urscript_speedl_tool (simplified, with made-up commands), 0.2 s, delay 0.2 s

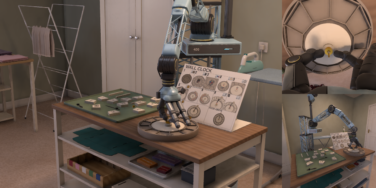R 133 653 1916, 1 100 -3, 50 -4 -87, 26, tips 0 -26 158, 30 125 157, 0 24 160, -30 124 157. Base. Camera 708, 0 26 97, 100 0 0

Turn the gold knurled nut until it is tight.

speedl(in_tool([0.002, 0.003, 0.003, -0.04, 0.10, -1.85]), a=5)
rq_move(211)
set_thumb([0.000, 0.000, 0.000])
set_index([0.000, 0.000, 0.000])
set_middle([0.000, 0.000, 0.000])
set_ring([0.000, 0.000, 0.000])
set_base([0.000, 0.000, 0.00])
